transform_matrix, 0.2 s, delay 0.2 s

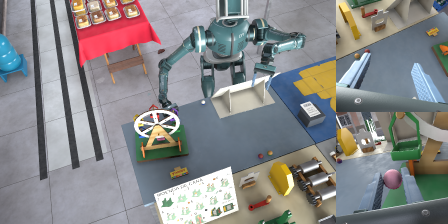R 552 -433 107, 92 37 -8, 37 -93 0, 30. L 608 51 424, 65 -34 -68, -46 -89 0, 68. Base. Camera 1644 -433 1631, -61 -3 -79, 7 99 -9
right matrix: 0.076 0.375 0.924 0.552 0.029 -0.927 0.373 -0.433 0.997 -0.001 -0.081 0.107; gripper: 0.030
left matrix: 0.602 -0.462 0.652 0.608 -0.311 -0.887 -0.341 0.051 0.736 0.003 -0.677 0.424; gripper: 0.068
base: 0.000 0.000 0.000

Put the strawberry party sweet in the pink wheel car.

right matrix: 0.070 0.093 0.993 0.563 0.031 -0.995 0.091 -0.530 0.997 0.025 -0.073 0.103; gripper: 0.029
left matrix: 0.602 -0.461 0.652 0.609 -0.311 -0.887 -0.341 0.051 0.736 0.002 -0.677 0.424
